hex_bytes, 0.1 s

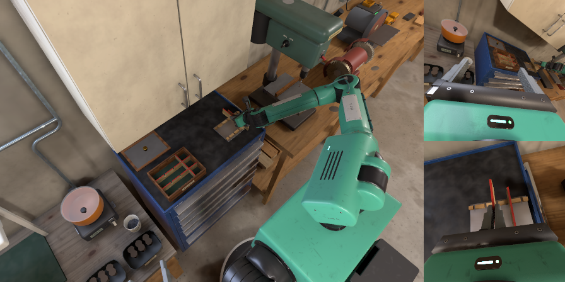R 104 1052 864, -51 66 56, 74 1 67, 4. L -203 886 107, -33 27 90, 83 -37 42, 110. Base. Camera 1134, -1 83 56, 100 1 0

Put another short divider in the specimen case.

81270E7D2800800800FFB800800800800800800000800800800
